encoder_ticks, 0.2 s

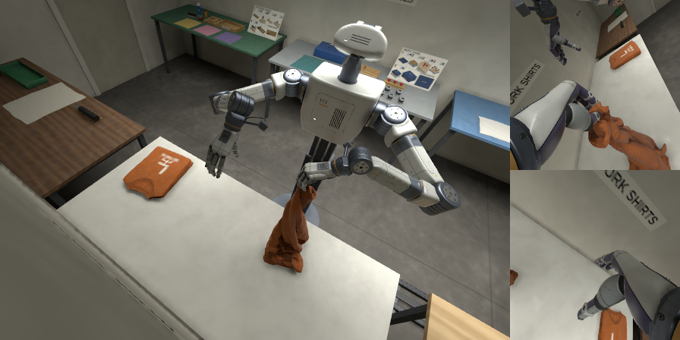R joints 72 43 -47 106 -126 100 -134, 588 -214 538, 0 0 -100, 100 0 0, 96, tips 15 -12 123, 21 106 124, 4 106 125, -13 107 122, -28 104 102. L joints 69 49 -61 127 78 -61 5, 447 52 478, 14 -15 -98, -35 92 -19, 0, tips 14 -43 122, 22 -56 126, 3 -57 126, -12 -49 121, -27 -52 109. Torso joints 924. Base. Camera 1016 132 1183, -56 -30 -77, -54 84 7
2871,2532,1518,3259,617,3182,519,96,15,-12,123,21,106,124,4,106,125,-13,107,122,-28,104,102,2835,2605,1356,3495,2936,1354,2106,0,14,-43,122,22,-56,126,3,-57,126,-12,-49,121,-27,-52,109,924,0,0,2048

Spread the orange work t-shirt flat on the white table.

2871,2532,1518,3259,617,3182,519,96,15,-12,123,21,106,124,4,106,125,-13,107,122,-28,104,102,2854,2613,1395,3474,2968,1366,2114,0,20,-75,104,19,-34,115,4,-45,120,-12,-49,121,-27,-52,109,924,0,0,2048
